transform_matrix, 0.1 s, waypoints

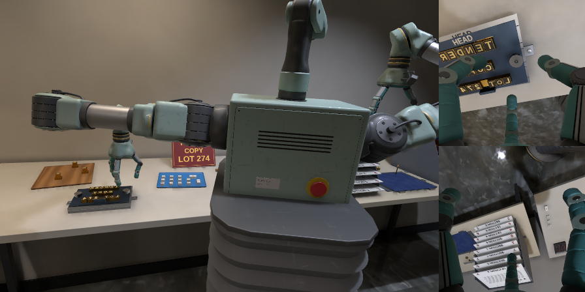R 326 -383 412, 0 0 -100, 51 86 0, 142, tips 0 -82 147, 71 41 147, -71 41 147. L 306 543 98, 1 0 -100, 58 -81 0, 79, tips 0 49 147, 41 -24 147, -41 -24 147. Base. Camera -565 120 519, 96 6 -29, 8 -99 6
right matrix: -0.862 0.506 -0.001 0.326 0.506 0.862 0.001 -0.383 0.001 0.000 -1.000 0.412; gripper: 0.142; thumb: 0.000 -0.082 0.147; index: 0.071 0.041 0.147; middle: -0.071 0.041 0.147
left matrix: 0.815 0.580 0.005 0.306 0.580 -0.815 0.004 0.543 0.007 0.000 -1.000 0.098; gripper: 0.079; thumb: 0.000 0.049 0.147; index: 0.041 -0.024 0.147; middle: -0.041 -0.024 0.147
base: 0.000 0.000 0.000

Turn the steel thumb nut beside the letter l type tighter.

right matrix: -0.870 0.494 -0.001 0.326 0.494 0.870 -0.001 -0.383 0.001 -0.001 -1.000 0.412
left matrix: 0.814 0.581 0.004 0.306 0.581 -0.814 0.003 0.565 0.005 0.000 -1.000 0.128; gripper: 0.089; thumb: 0.000 0.053 0.147; index: 0.045 -0.027 0.147; middle: -0.045 -0.026 0.147
